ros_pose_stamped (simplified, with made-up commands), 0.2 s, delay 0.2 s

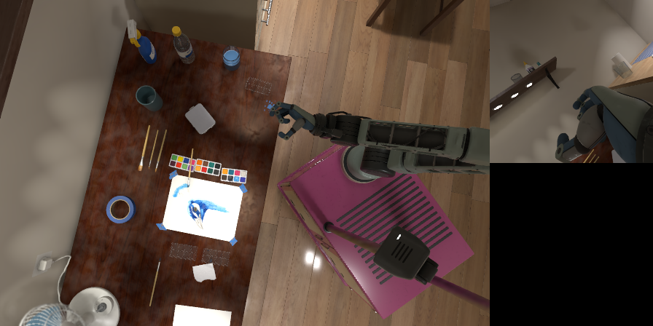R 563 279 417, 14 99 1, 97 -14 19, 31, tips 13 9 93, 13 69 93, 5 37 63, -9 33 56, -18 33 50. Camera 458 446 1196, 8 -5 -100, -56 -83 0
pose: {position: {x: 0.5630, y: 0.2787, z: 0.4169}, orientation: {x: -0.483, y: -0.509, z: -0.580, w: 0.413}}
gripper: {position: 0.0310}
thumb: {thumb_x: 0.0132, thumb_y: 0.0090, thumb_z: 0.0930}
index: {index_x: 0.0131, index_y: 0.0687, index_z: 0.0928}
middle: {middle_x: 0.0047, middle_y: 0.0366, middle_z: 0.0625}
ring: {ring_x: -0.0086, ring_y: 0.0334, ring_z: 0.0560}
little: {little_x: -0.0181, little_y: 0.0331, little_z: 0.0501}

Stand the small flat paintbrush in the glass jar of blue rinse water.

pose: {position: {x: 0.6033, y: 0.3460, z: 0.3573}, orientation: {x: -0.451, y: -0.631, z: -0.512, w: 0.369}}
gripper: {position: 0.0179}
thumb: {thumb_x: 0.0141, thumb_y: 0.0175, thumb_z: 0.0903}
index: {index_x: 0.0145, index_y: 0.0578, index_z: 0.0916}
middle: {middle_x: 0.0047, middle_y: 0.0366, middle_z: 0.0624}
ring: {ring_x: -0.0087, ring_y: 0.0335, ring_z: 0.0560}
little: {little_x: -0.0173, little_y: 0.0326, little_z: 0.0506}
